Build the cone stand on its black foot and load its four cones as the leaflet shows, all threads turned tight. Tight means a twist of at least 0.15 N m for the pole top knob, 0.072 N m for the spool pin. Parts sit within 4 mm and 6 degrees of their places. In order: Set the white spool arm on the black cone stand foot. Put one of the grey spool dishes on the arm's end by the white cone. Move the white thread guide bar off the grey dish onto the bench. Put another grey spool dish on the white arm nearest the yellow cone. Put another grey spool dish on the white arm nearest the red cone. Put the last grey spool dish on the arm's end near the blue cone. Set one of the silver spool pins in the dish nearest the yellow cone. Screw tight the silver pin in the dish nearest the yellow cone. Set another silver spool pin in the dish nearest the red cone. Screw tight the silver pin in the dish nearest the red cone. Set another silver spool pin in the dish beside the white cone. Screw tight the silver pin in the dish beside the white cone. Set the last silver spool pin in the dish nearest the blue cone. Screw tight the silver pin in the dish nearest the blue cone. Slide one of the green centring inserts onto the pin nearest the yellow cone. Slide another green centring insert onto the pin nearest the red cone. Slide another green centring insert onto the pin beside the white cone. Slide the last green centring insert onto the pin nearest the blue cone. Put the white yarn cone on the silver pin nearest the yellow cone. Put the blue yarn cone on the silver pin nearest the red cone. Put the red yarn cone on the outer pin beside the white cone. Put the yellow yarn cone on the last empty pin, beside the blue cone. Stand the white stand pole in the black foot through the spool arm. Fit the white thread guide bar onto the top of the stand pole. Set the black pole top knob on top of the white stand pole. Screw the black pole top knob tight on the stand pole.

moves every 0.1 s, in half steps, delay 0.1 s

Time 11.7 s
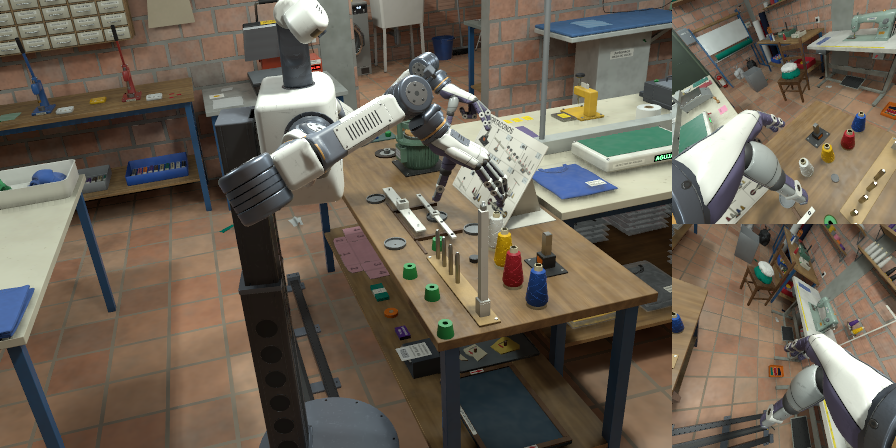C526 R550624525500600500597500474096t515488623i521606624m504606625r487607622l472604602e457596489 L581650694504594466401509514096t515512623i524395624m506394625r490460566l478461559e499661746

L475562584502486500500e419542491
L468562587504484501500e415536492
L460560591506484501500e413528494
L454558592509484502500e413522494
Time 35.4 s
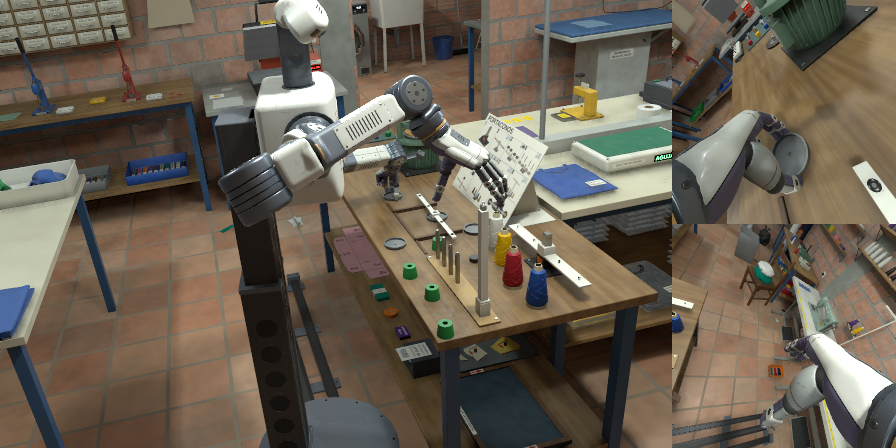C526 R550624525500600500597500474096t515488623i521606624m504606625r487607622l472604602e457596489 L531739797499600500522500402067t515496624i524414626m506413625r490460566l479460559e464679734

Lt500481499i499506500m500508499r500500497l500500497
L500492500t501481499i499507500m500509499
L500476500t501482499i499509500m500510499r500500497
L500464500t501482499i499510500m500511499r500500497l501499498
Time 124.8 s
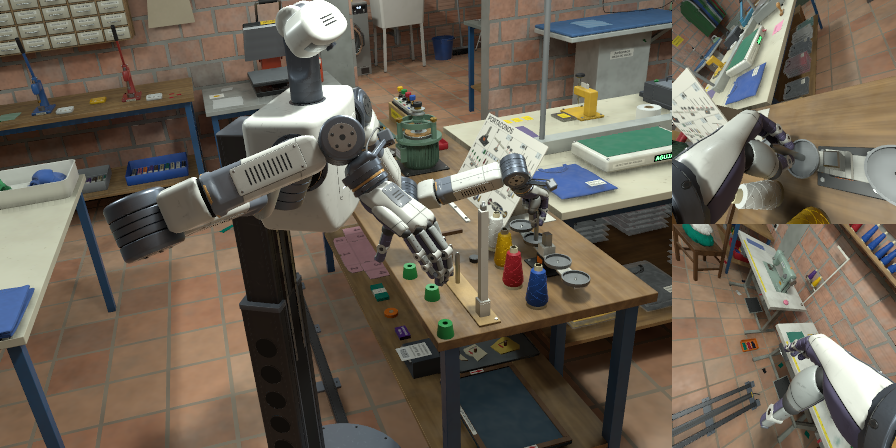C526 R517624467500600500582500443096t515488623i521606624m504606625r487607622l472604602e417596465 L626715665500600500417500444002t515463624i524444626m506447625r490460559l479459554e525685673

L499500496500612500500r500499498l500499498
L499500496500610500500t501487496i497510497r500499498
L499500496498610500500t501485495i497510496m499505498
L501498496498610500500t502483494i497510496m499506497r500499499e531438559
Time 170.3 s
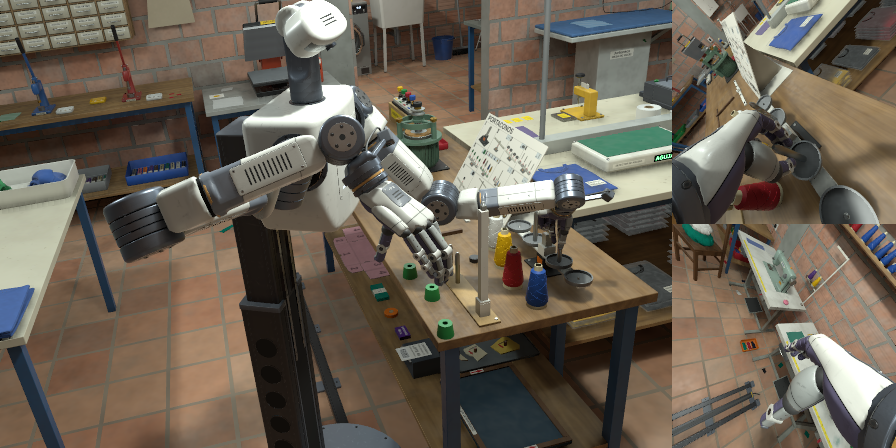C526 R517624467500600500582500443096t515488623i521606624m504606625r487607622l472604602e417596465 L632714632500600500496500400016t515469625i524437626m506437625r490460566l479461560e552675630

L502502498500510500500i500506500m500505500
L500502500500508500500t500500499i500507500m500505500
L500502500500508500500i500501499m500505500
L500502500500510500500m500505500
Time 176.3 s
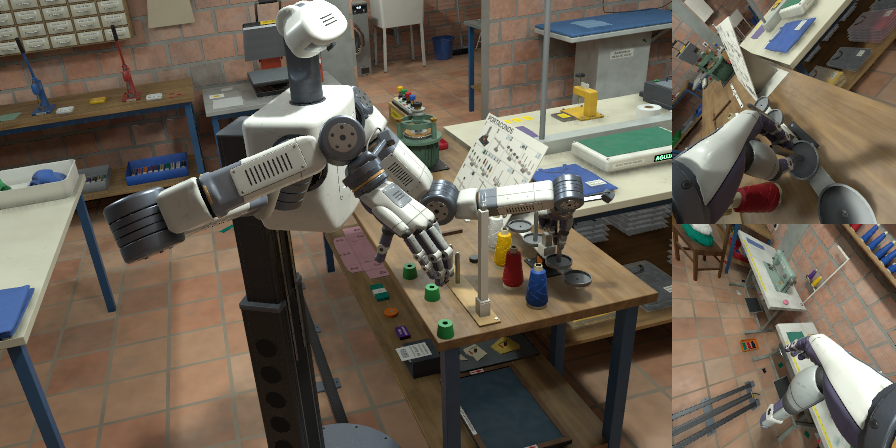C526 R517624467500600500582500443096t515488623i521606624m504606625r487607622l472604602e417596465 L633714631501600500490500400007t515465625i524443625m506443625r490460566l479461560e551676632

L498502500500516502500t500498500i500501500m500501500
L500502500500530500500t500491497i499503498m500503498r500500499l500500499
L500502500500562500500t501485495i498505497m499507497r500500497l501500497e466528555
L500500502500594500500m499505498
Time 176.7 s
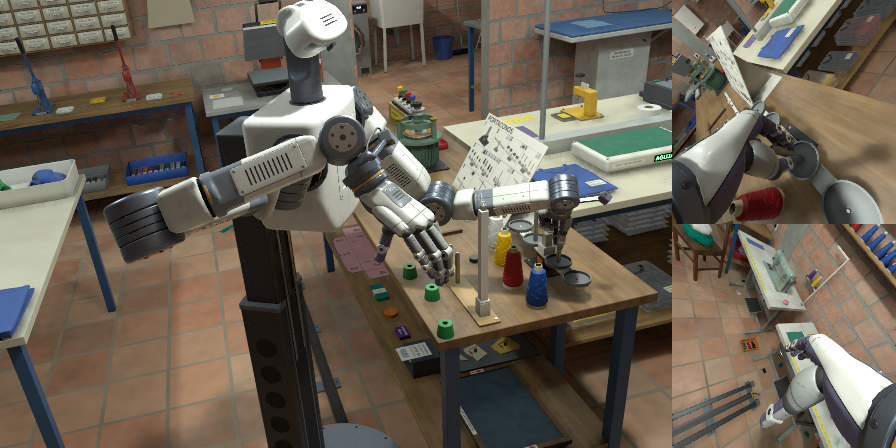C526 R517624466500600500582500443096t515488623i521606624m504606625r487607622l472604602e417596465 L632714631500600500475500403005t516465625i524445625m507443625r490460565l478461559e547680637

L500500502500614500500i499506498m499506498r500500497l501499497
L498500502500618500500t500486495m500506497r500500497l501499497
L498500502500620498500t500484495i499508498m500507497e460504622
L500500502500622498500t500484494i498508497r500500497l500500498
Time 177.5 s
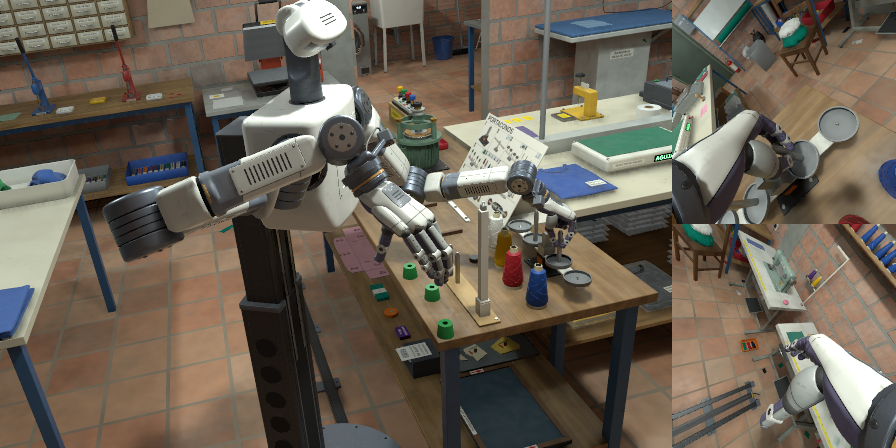C526 R517624467500600500582500443096t515488623i521606624m504606625r487607622l472604602e417596465 L632714631500600501403499523003t516463624i524446625m506444625r491460558l479460553e538676678

L502498502498612500500
L502498502498610500500
L502498500498612500500r499499499l500499499
L504498499498614500500
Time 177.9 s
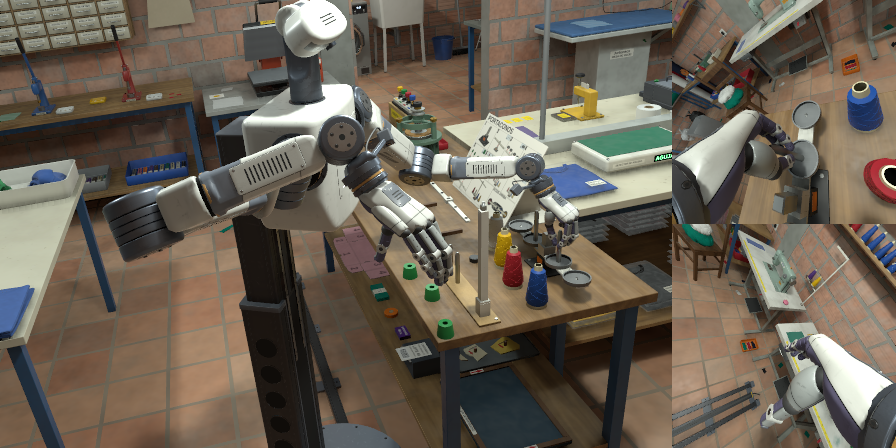C526 R517624467500600500582500443096t515488623i521606624m504606625r487607622l472604602e417596465 L632714632500600501437499578003t516463624i524446625m506444625r491459557l479459552e544668684

L504498499498620500500
L502498500498620500500r500498499
L502498498498590500500
L500496498
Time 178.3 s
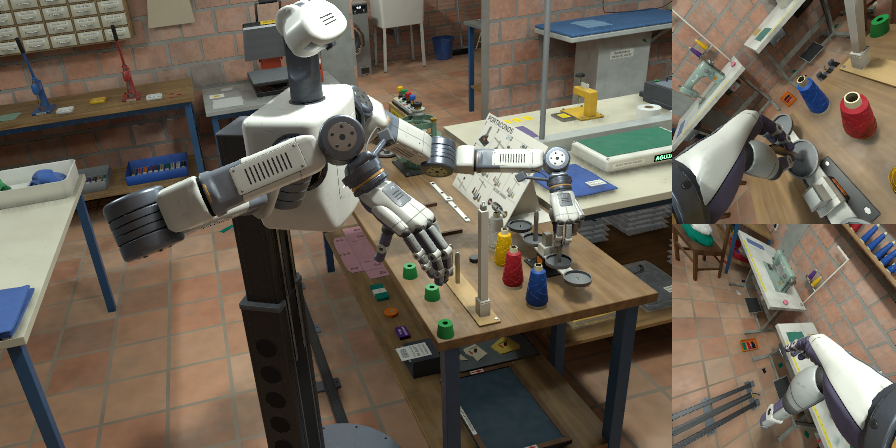C526 R517624467500600500582500443096t515488623i521606624m504606625r487607622l472604602e417596465 L632714632501600500510500600003t516463624i524446625m506444625r490458556l478459551e560659673

L500496498500512500500
hold
hold
hold
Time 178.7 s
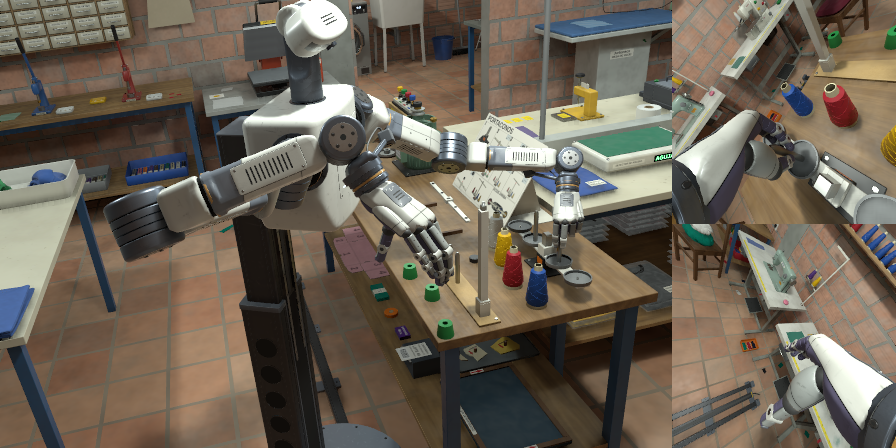C526 R517624467500600500582500443096t515488623i521606624m504606625r487607622l472604602e417596465 L632714632501600499530501595003t516463624i524446625m506444625r490457556l478459551e565656668

L501498496500496502500t499485495i498505498m500507497
L500498498500492502500t499493498i499502499m500503499
L500498498500484500500t500501500i500499500m500499500
L500498498500470500500t500502500i501497500m500497500
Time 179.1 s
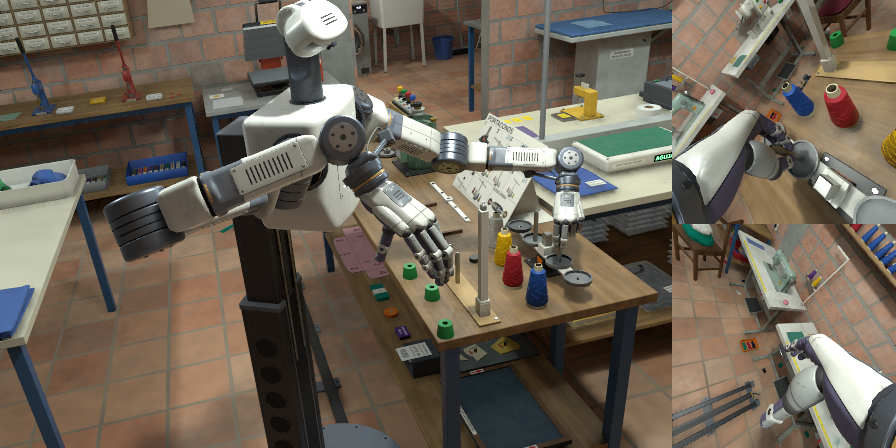C526 R517624467500600500582500443096t515488623i521606624m504606625r487607622l472604602e417596465 L632714632500600499526501596004t516464624i523446625m506444625r490457556l478459551e564657669

L500500498500436500500t500504500i501496500m500495500
L500500500500404500500m500496500
L498500502500386500500
L498498500500384500500i500497500r500501502l500501501e415552546
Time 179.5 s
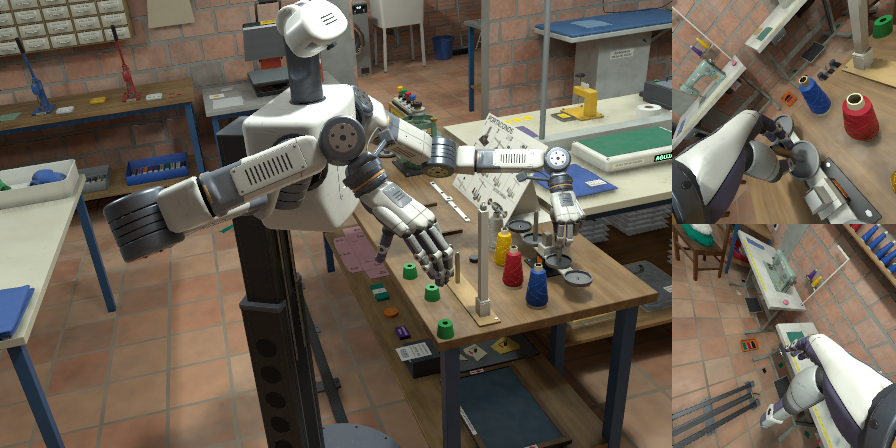C526 R517624466500600500582500443096t515488623i521606624m504606625r487607622l472604602e417596465 L633714631500600500480500598012t516468624i525442625m506439625r490457556l478459551e552664680

L498500498500384500500r500502504l500501503e420568505
L500502498500382500500i499497500m500499500r500503505l500501503e428572475
L502502500500382500500i499498501r500501506l501501505
L502500500500380500500
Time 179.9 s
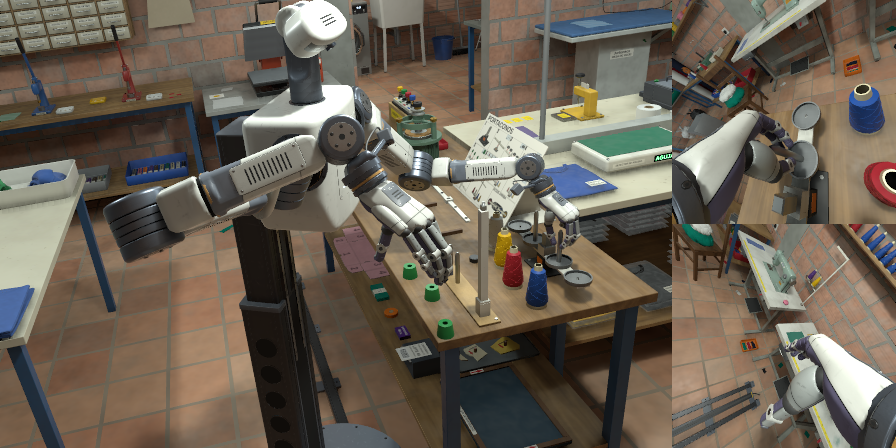C526 R517624467500600500582500443096t515488623i521606624m504606625r487607622l472604602e417596465 L632714631499600500417500556014t516468624i524439625m506438625r490460560l478460554e538676678

L500500500500376500500r500500504l500500503
L500500502502378500500t499500500l500500502
L500502500502376500500r500500502l500500502
L502502500502376502500
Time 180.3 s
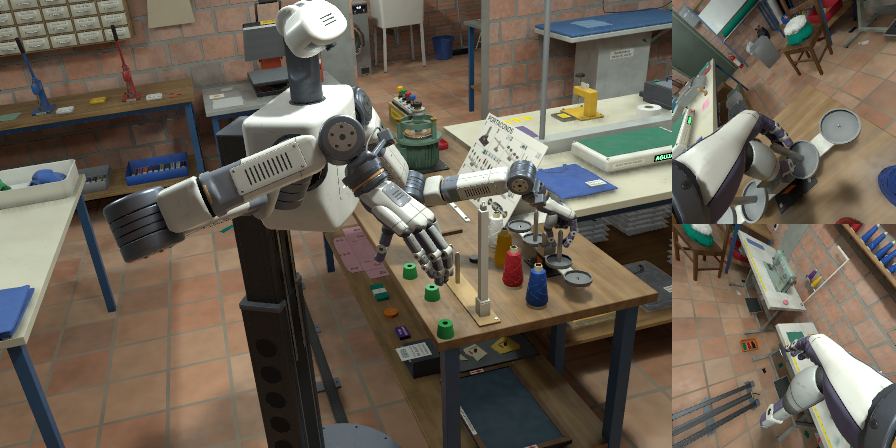C526 R517624467500600500582500443096t515488623i521606624m504606625r487607622l472604602e417596465 L632714632500600498403500478015t515468624i523438626m506438625r490460565l478460558e536685660

L500502498503378504500r500500501e547490393
L500500498503378504500e565468413
L500500500502376502500l500501501
L500500500502380502500
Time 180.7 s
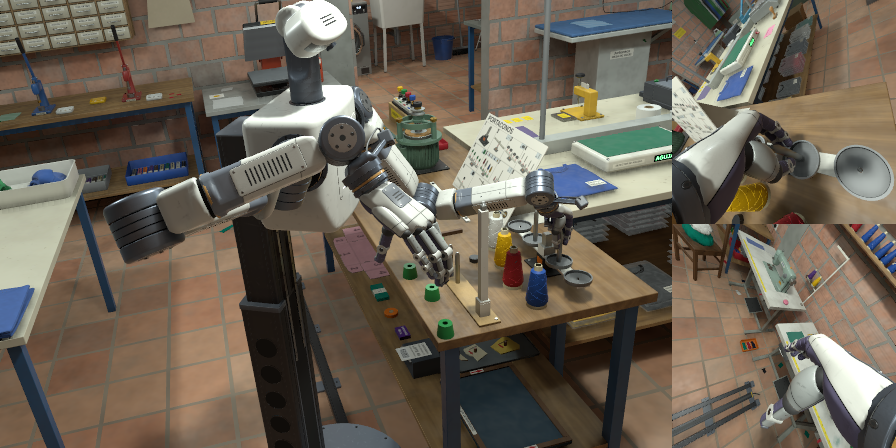C526 R517624466500600500582500443096t515488623i521606624m504606625r487607622l472604602e417596465 L632714631501600498450499414015t515468624i523438626m506438625r490460566l478460559e546681641

L497500496503414504500
L497498496503458504500
L498500498l501500500
hold
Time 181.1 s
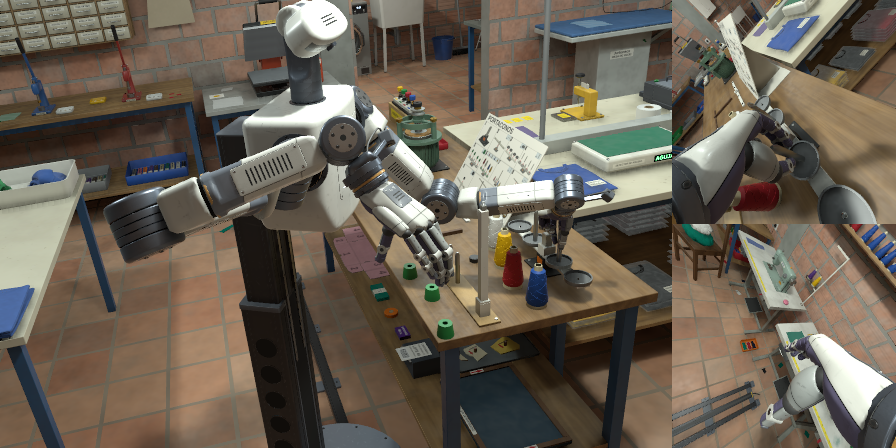C526 R517624466500600500582500443096t515488623i521606624m504606625r487607622l472604602e417596465 L632714631501600500496500400015t515468624i523438626m506438625r490460566l478461560e552675632

hold
L500500500500504500500t500495500i500506500m500504500
L502500498500508500500
L500502500500510500500t500495500i500506499m500504500
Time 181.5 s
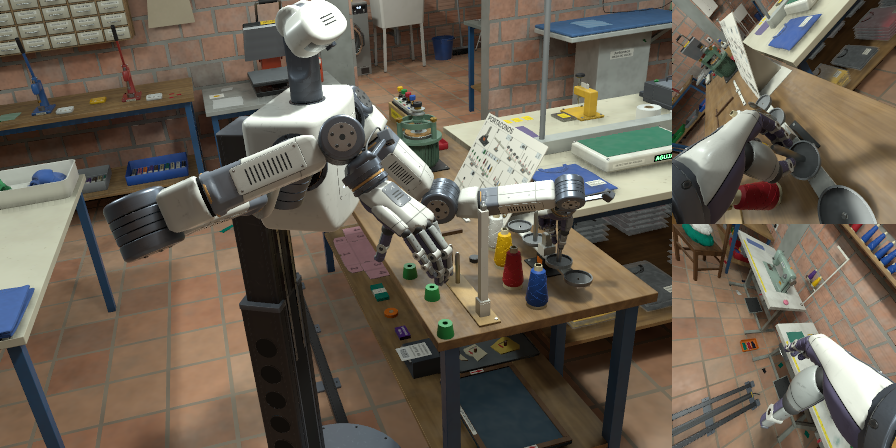C526 R517624467500600500582500443096t515488623i521606624m504606625r487607622l472604602e417596465 L632714631501600500495500400011t515467624i524440626m506440625r490460566l479461560e552675632

L500502500500508500500t501500500i500507500m500504501
L500502502500508500500i500501500m500504501
L500502500500510500500m500505500
L500502500500518500500t500497499i499504498m500501499
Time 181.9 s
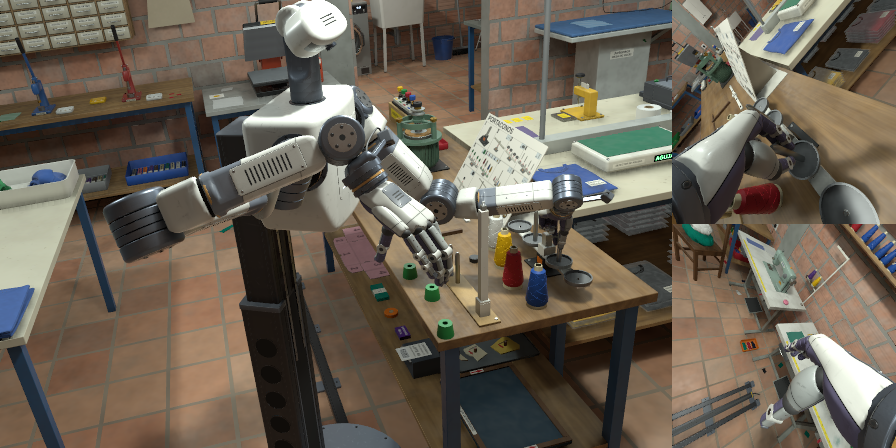C526 R517624467500600500582500443096t515488623i521606624m504606625r487607622l472604602e417596465 L633714631501600500489500401007t515467625i524444626m506444626r490460566l479461560e551676633

L500500498500530500500t500490497i499508498m500502498r500500499l500500499
L500500500500562500500t501485495i498510497m500504497r500500497l500500497e468528555
L500500500500594500500m500505497l501500497
L498500500500614500500t501488496m500506497r500500497
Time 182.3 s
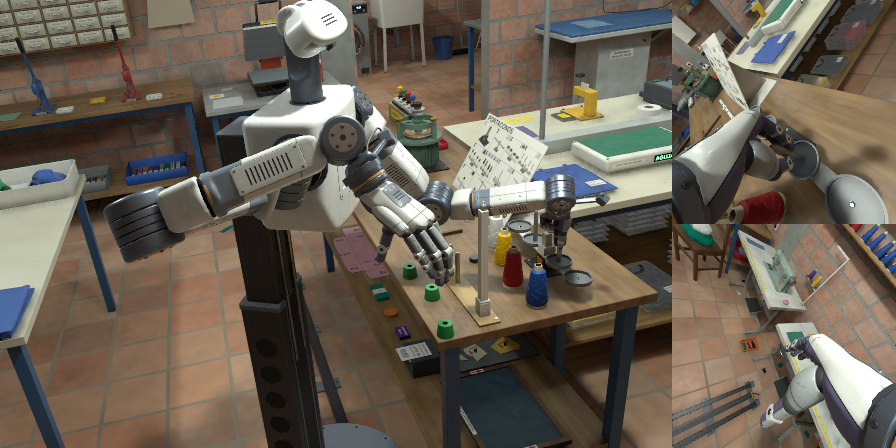C526 R517624466500600500582500443096t515488623i521606624m504606625r487607622l472604602e417596465 L633714631500600500461500408004t515464624i524446626m506444625r490460564l479461558e545681643

L498500500500620500500t501486496i498509497m499507497r500500497l501499497e453518617
L500500500500620500500t501485495
L500500500500620498500t502483494i498510496m499508496r500500497
L500500500498618498500r500500497l500500498
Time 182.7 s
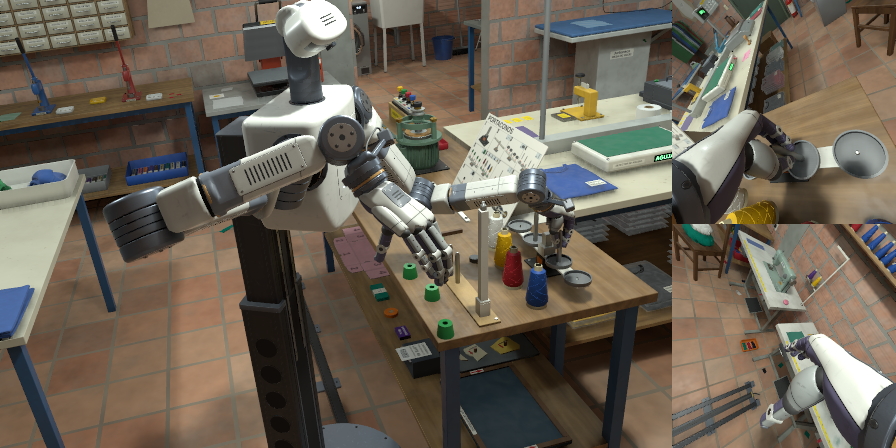C526 R517624467500600500582500443096t515488623i521606624m504606625r487607622l472604602e417596465 L632714631500600500411500455003t515464624i524447626m506445625r490460561l479460555e539683659

L500498500498620500500l500500498
L502498500498618500500i497508497r500499497l500500498
L502498500498614500500
L502498500498610498500
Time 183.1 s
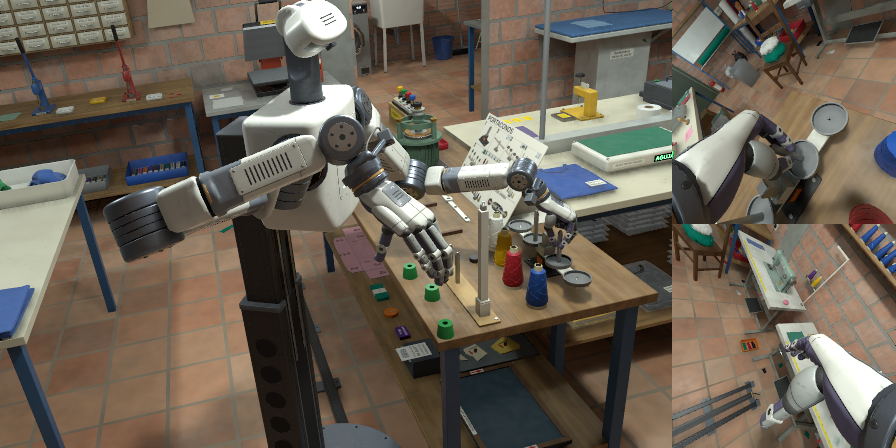C526 R517624467500600500582500443096t515488623i521606624m504606625r487607622l472604602e417596465 L632714631500600501409499541002t515464624i525448625m505445625r491459558l479460552e540673682

L502498500498610498500r499499499l500499499
L502498500498610498500
L504498499498612500500
L504498499500616500500r500498499l500499499
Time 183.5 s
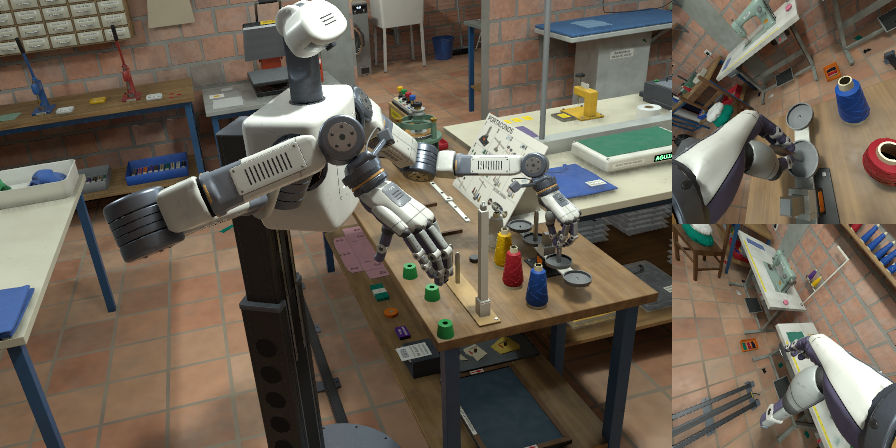C526 R517624467500600500582500443096t515488623i521606624m504606625r487607622l472604602e417596465 L632714632500600500460500592002t515464624i524448626m505445625r490458557l479459551e551664681

L502498498500618500500
L500498498500592500500
L500496498498550500500
hold
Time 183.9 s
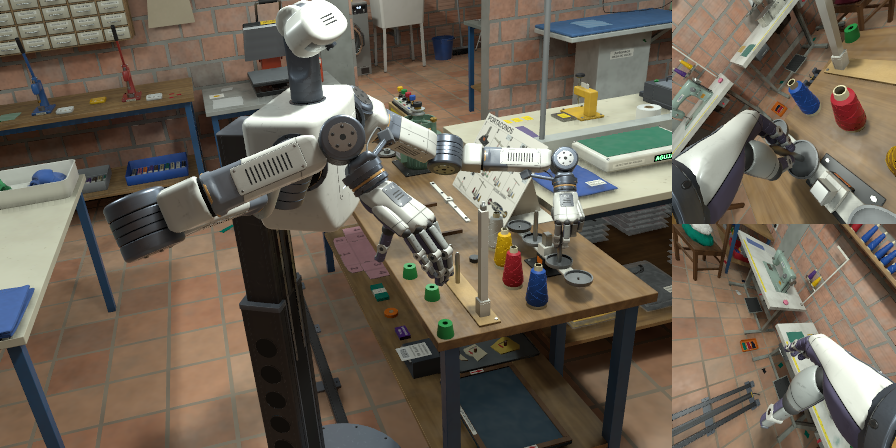C526 R517624467500600500582500443096t515488623i521606624m504606625r487607622l472604602e417596465 L633714632500600499527500596002t515464624i524447626m505445625r490457556l478458551e565656668

hold
hold
Lt501484495
Lt500487496i498507498m500506498
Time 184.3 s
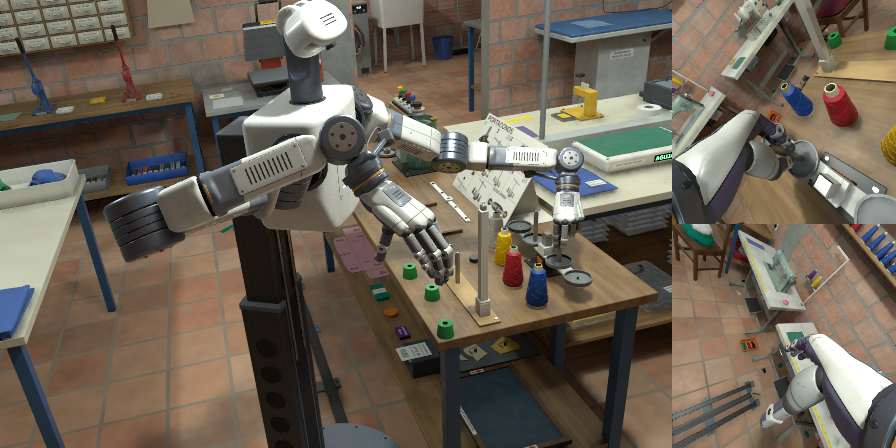C526 R517624467500600500582500443096t515488623i521606624m504606625r487607622l472604602e417596465 L632714632500600499530501595002t515464624i524447626m505445625r490457556l478458551e565656668

L499498496502498500500t500494498i499503499m500503499
L500498498502494500500t500501500i500499500m500499500
L500498498500486500500t500502499i500496500m500497499
L500500498500476500500t500504500i501493501m500495500
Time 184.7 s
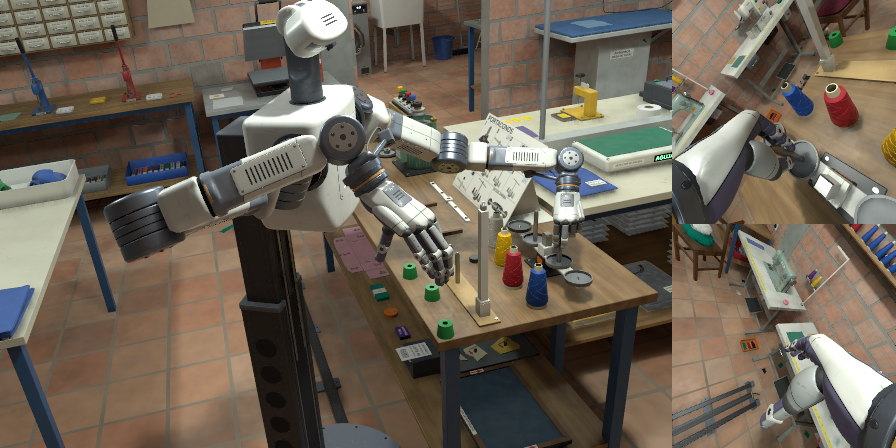C526 R517624467500600500582500443096t515488623i521606624m504606625r487607622l472604602e417596465 L633714631500600500527500596005t515466624i524447626m505444625r490457556l478458551e564656669

L500502500500448500500t500504500i500489501m500494500r500501502l500501501
L500502502500412500500t500504500i499493499r500502506l500502505
L499500504500390500500i499497499m501497500r500502504l500501504
L496500501500386500500t500499500m501499500r500503504l501501506
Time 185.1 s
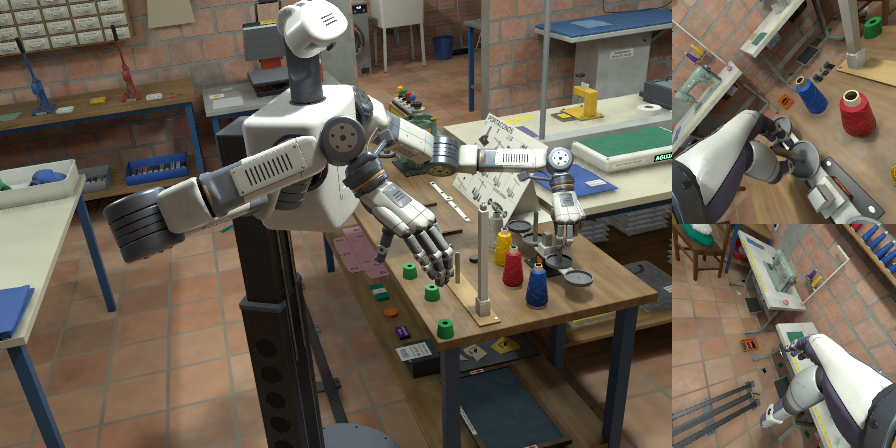C526 R517624466500600500582500443096t515488623i521606624m504606625r487607622l472604602e417596465 L633714631500600500495500600016t515470624i524437627m505439625r490458558l478460552e557661676

L498500498498390500500r500502504e430534542
L500500498498392500500l501501504
L502500498498392500500l500500502e452542495
L502500498500390500500r500500502l500500502
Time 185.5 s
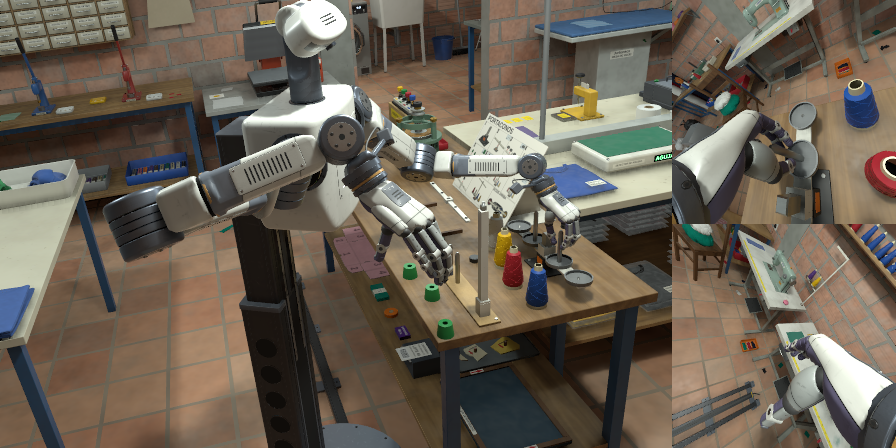C526 R517624467500600500582500443096t515488623i521606624m504606625r487607622l472604602e417596465 L632714631500600500423500564016t515469624i524437626m506438625r490461564l479461558e541670685

L500502500500386500500l500500501
L500500500500380500500r500499501
L500502500500378502500r500499501
L500502500502376502500
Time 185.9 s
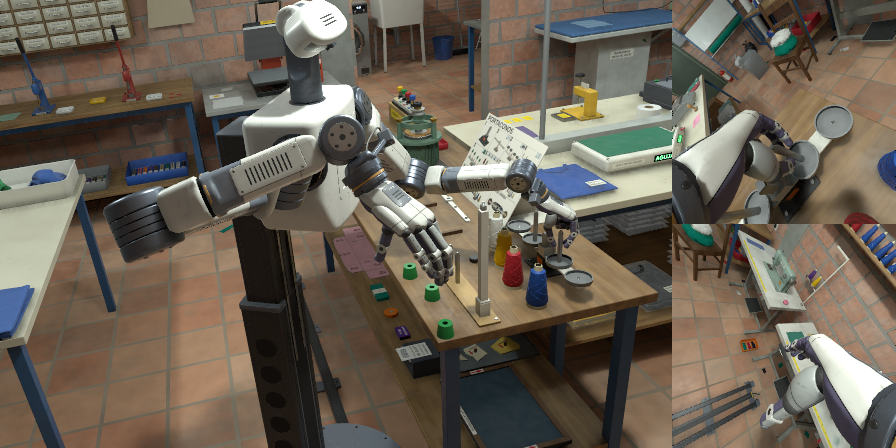C526 R517624467500600500582500443096t515488623i521606624m504606625r487607622l472604602e417596465 L632714631501600499400500492016t515469624i524437626m506438625r490460565l479461560e538680670

L500502500502376502500
L500502498502378502500
L500502498501378504500
L500502498501378504500
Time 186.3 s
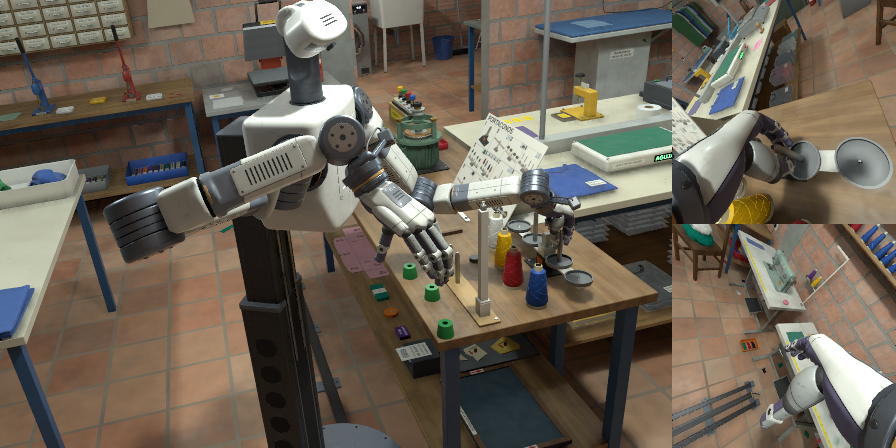C526 R517624467500600500582500443096t515488623i521606624m504606625r487607622l472604602e417596465 L633714632501600499438500422016t515469624i524437626m506438625r490460566l479461560e544682646

L499500496501388504500
L497500494503428504500
hold
hold
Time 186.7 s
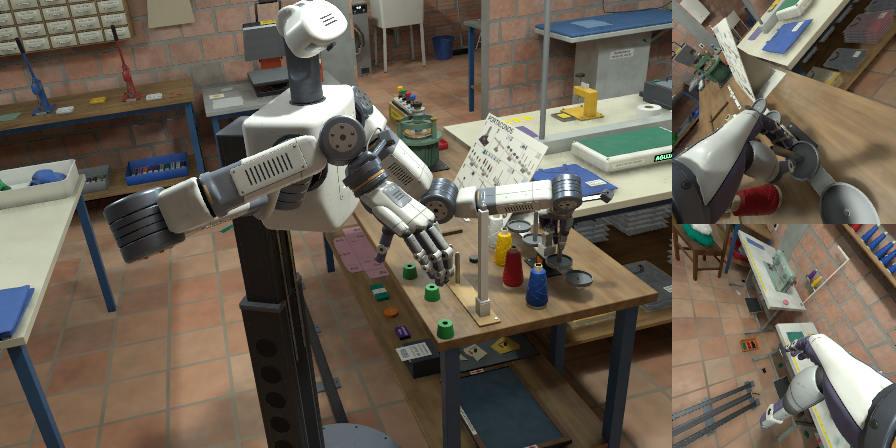C526 R517624466500600500582500443096t515488623i521606624m504606625r487607622l472604602e417596465 L633714631501600500495500400016t515469624i524437626m506438625r490460566l479461560e553675633

hold
Lt500499500i500502500m500501500
L500500500500502500500t500495500i500506500m500505500
L502500500500506500500e500502512
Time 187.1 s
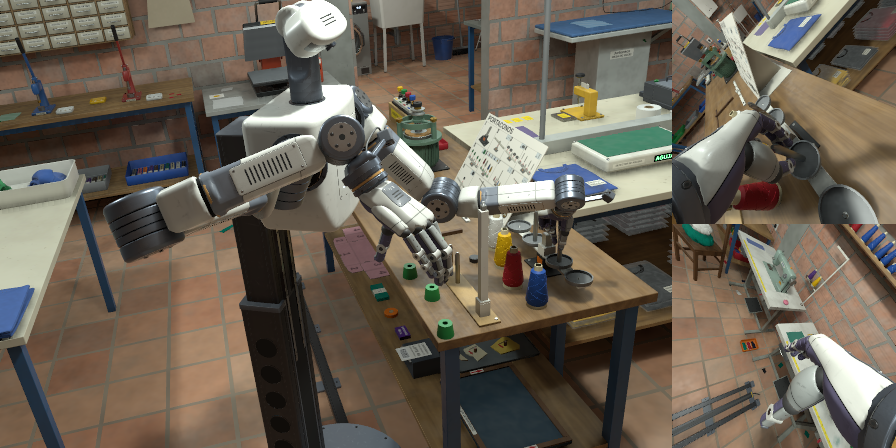C526 R517624467500600500582500443096t515488623i521606624m504606625r487607622l472604602e417596465 L632714631500600500496500400015t515469624i524438626m506438625r490460566l479461560e553675633

L500500500500508500500t500495500i500506500m500505500
L500500500500510500500t500495500i500507500m500505500
L500502500500510500500t501500500i500501499m500505500
L500502500500510500500t500498500i499503499m500501500
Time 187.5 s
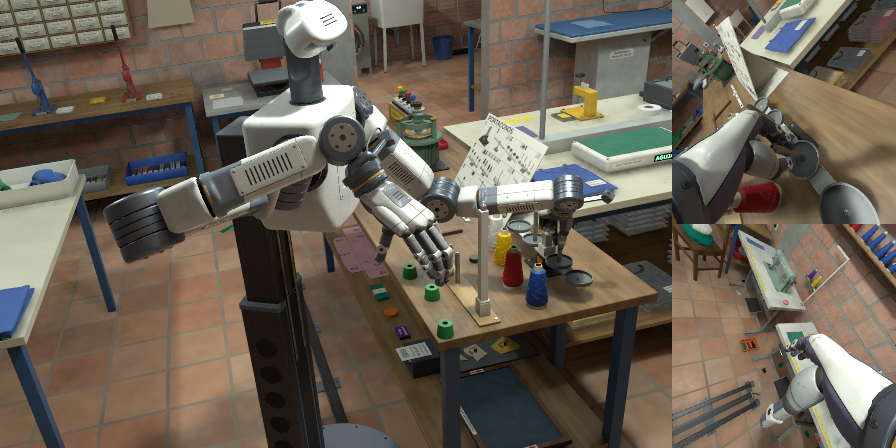C526 R517624467500600500582500443096t515488623i521606624m504606625r487607622l472604602e417596465 L633714631500600500490500400006t515465625i525444627m506444626r490460566l479461560e552676635

L500502500498516500500t501491497i498506498m500502498r500500499l500500499
L500502500498530500500t501484495i498509497m500504497r500500497l501500497
L500502502500562500500t501486495
L500500502500594500500r500500497
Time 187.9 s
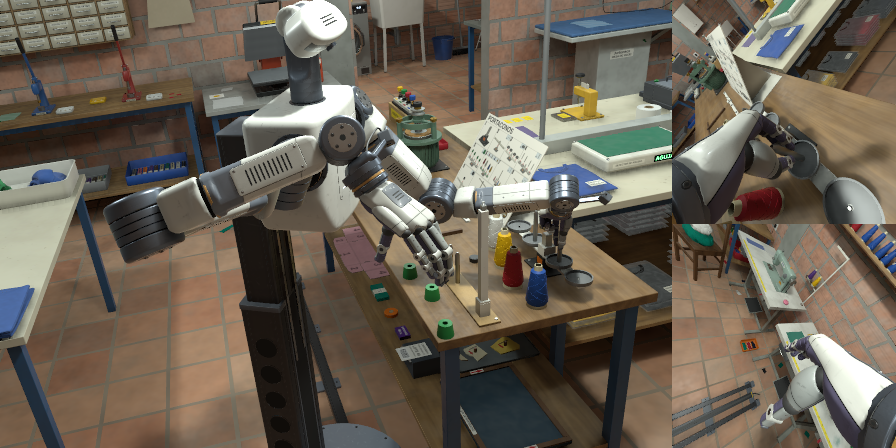C526 R517624466500600500582500443096t515488623i521606624m504606625r487607622l472604602e417596465 L633714631500600499475499403004t515464625i524445626m506444625r490460564l479461558e548679640

L500500500500614500500t502486495m499505497r500500497l501500497e447528608
L500500500500620498500t502484495i498509497m499506497
L500500500500620498500t502483494m499507497r500500497
L500500500500620498500i497510496r500500497l500500498
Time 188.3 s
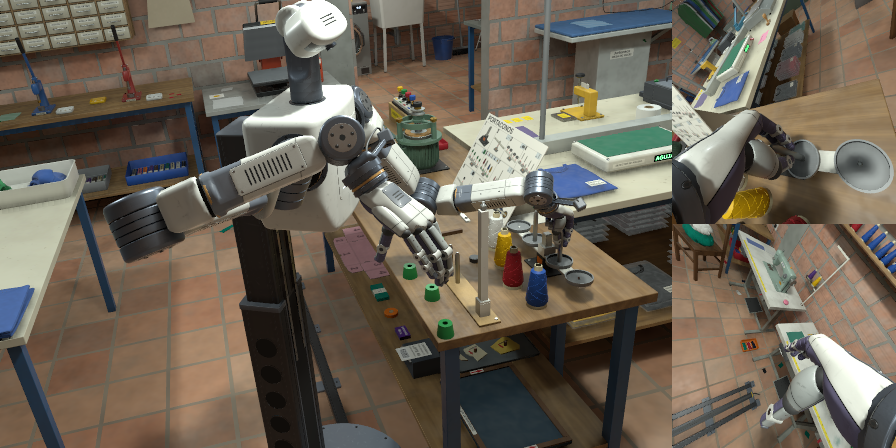C526 R517624467500600500582500443096t515488623i521606624m504606625r487607622l472604602e417596465 L633714631500600500422500438003t515463624i525445626m506445624r490460561l479461555e541683655

L500500500500620500500t502483494l500500498
L500500500498618500500m500507497r500499497
L500500500498616500500l500499498
L502500500498610498500
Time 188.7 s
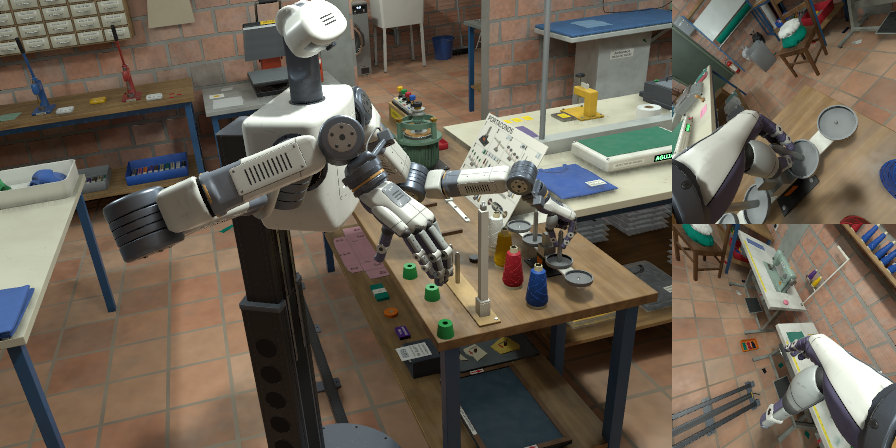C526 R517624467500600500582500443096t515488623i521606624m504606625r487607622l472604602e417596465 L632715632500600500403499523002t514463624i525446626m505445625r491460558l479461553e539675680

L502498498498606498500
L502498500498604500500r499499499l500499499
L502498500500606500500
L502498498500610500500
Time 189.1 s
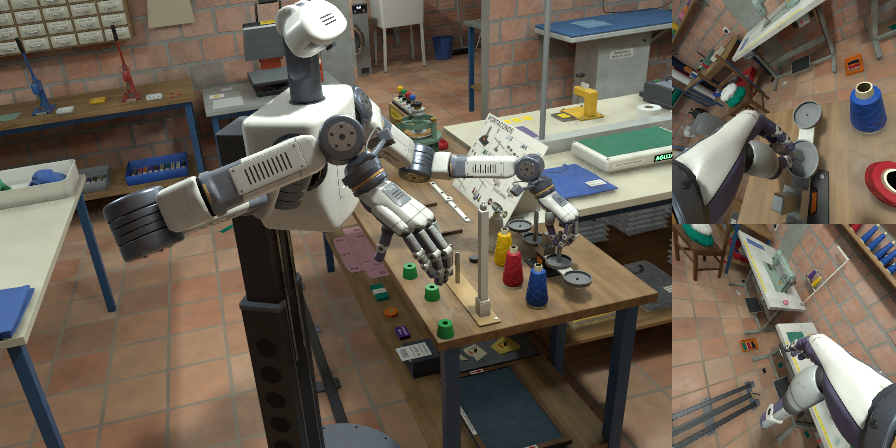C526 R517624467500600500582500443096t515488623i521606624m504606625r487607622l472604602e417596465 L632715632500600500442500581002t514463624i525446626m506445625r490459556l479459551e548665684

L502500498498614500500r500498500l500499500
L502500498498618500500
L500498498498600500500
L499498496500558500500
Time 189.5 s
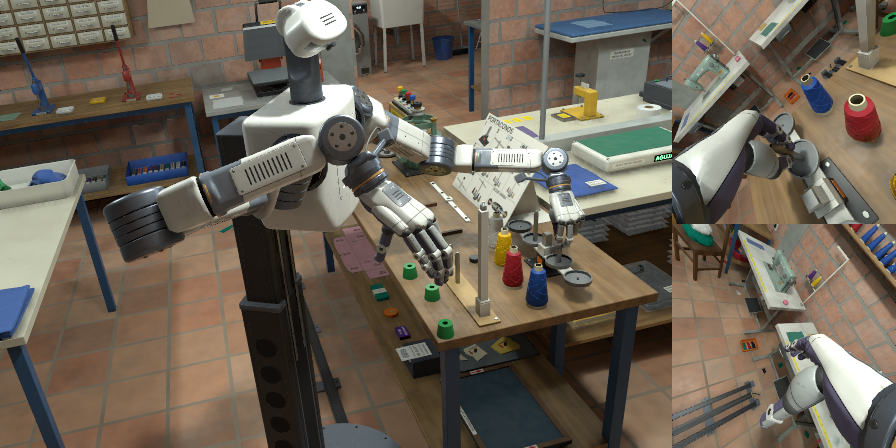C526 R517624467500600500582500443096t515488623i521606624m504606625r487607622l472604602e417596465 L633715632500600499514500599002t515463624i525446626m506445625r490457556l478458551e563657671

hold
hold
hold
hold
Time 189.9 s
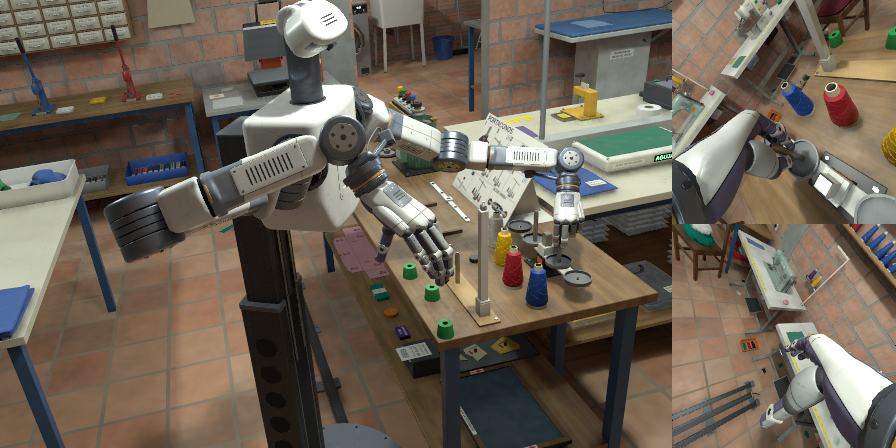C526 R517624467500600500582500443096t515488623i521606624m504606625r487607622l472604602e417596465 L633715632500600499529501596002t515463624i525446626m506445625r490457556l478458551e565655668

Lt501484494m500506497
L500498498500498500500t501492498i499504499m500503499
L500498498500492500500t500501500i500499500m500499500
L500498498500484500500t500502500i500498500m500497500
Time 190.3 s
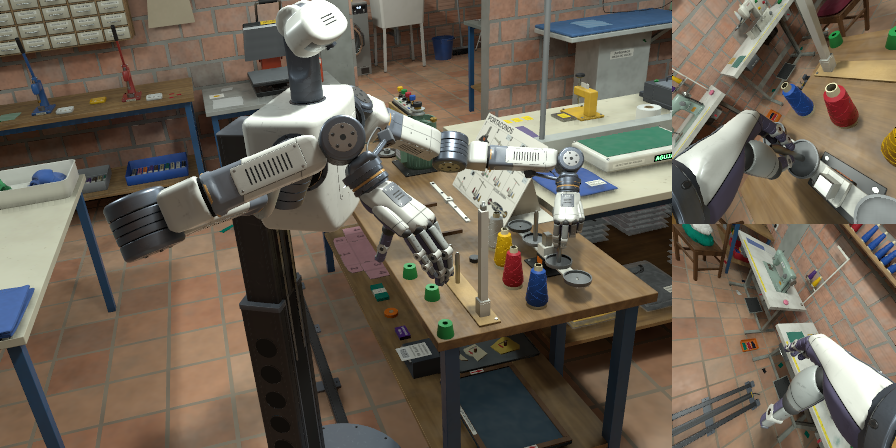C526 R517624467500600500582500443096t515488623i521606624m504606625r487607622l472604602e417596465 L633714632500600499528501596003t515464625i525445626m506445625r490457556l478458551e565655669

L500500498500470500500t500504500i500495500m500495500
L500502500500438500500t500505499i500490500m500493500r500501502l500501502
L500502502500404500500i499493499m500495500r500502504l501502503
L498500502500390500500t501502499i499497499r500502507l501502505
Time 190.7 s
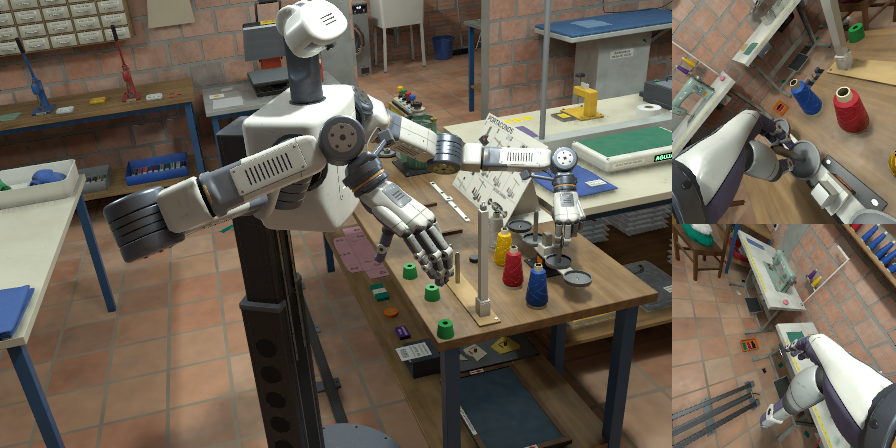C526 R517624466500600500582500443096t515488623i521606624m504606625r487607622l472604602e417596465 L633715631500600500499500600015t514469624i525438626m506439625r490457557l478459552e556661677

L498498500500390500500t500499500l500501503
L498498500500394500500i500501500
L500500498498396500500r500500502l500500502e447532520
L502500498498396500500r500500502
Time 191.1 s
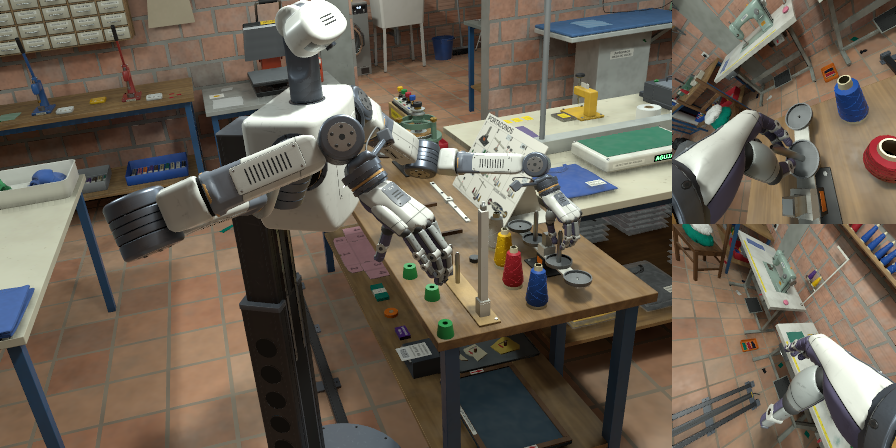C526 R517624467500600500582500443096t515488623i521606624m504606625r487607622l472604602e417596465 L632714632500600501439499579016t515469624i524437625m506438625r490459563l478460556e546665686

L500502498498392500500
L500500500500386500500r500500502l500500502
L500502500502382500500r500501501
L502502498502378500500
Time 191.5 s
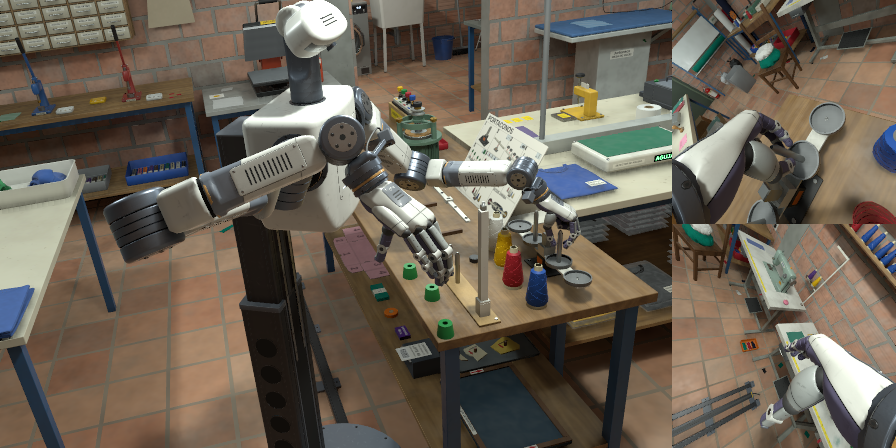C526 R517624467500600500582500443096t515488623i521606624m504606625r487607622l472604602e417597465 L632714632500600499401500510016t515469624i524438625m506438625r490459566l478460558e539677677

L502502498500376502500
L500502500500376502500
L500502500501378504500
L500500498503378504500
